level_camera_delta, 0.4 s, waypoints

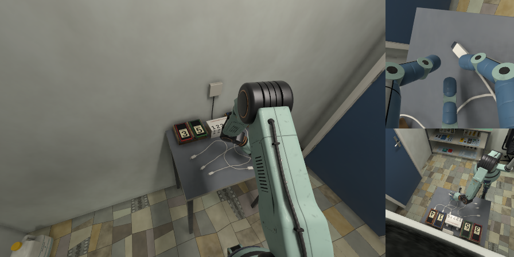R 370 663 489, 80 61 -2, -61 80 1, 26, tips 0 -21 147, 18 10 147, -18 11 147. Base. Camera 713, 0 70 71, 100 0 0

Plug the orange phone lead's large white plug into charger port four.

R527527492500499500501t500500500i500500500m500500500 B500500500
